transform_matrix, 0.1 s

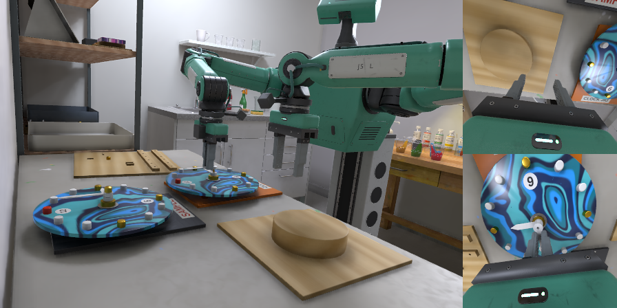R 561 16 82, 0 0 -100, -7 100 0, 7. L 496 273 135, 0 0 -100, 0 -100 0, 60. Base. Camera 962 800 292, -51 -84 -19, -86 50 8
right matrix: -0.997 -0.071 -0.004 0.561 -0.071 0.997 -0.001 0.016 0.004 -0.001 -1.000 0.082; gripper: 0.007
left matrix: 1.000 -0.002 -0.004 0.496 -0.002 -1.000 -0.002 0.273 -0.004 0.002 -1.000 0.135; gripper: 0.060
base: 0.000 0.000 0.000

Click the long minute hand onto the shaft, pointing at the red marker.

right matrix: -0.997 -0.071 -0.003 0.562 -0.071 0.997 -0.001 0.016 0.003 0.000 -1.000 0.073; gripper: 0.000
left matrix: 1.000 -0.002 -0.004 0.496 -0.002 -1.000 -0.001 0.273 -0.004 0.001 -1.000 0.135
